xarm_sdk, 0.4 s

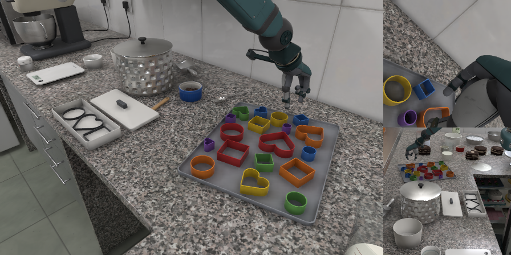R 804 -82 113, 0 -11 -99, 100 3 0, 26, tips 15 18 125, 16 76 125, 6 43 75. Base. Camera 190 -519 498, 43 71 -56, 84 -53 -3
arm.set_servo_cartesian([804.2, -82.4, 112.9, -179.8, 6.5, 91.6])
arm.set_gripper_position(231)
arm.move_thumb(15.3, 18.3, 124.7)
arm.move_index(15.6, 75.5, 125.4)
arm.move_middle(6.3, 43.3, 74.6)
base.move(0.0, 0.0, 0.0)

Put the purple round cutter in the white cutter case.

arm.set_servo_cartesian([804.5, -82.2, 97.2, -179.9, 6.4, 91.7])
arm.set_gripper_position(232)
arm.move_thumb(15.3, 18.4, 124.9)
arm.move_index(15.6, 75.7, 125.4)
arm.move_middle(6.3, 43.3, 74.7)
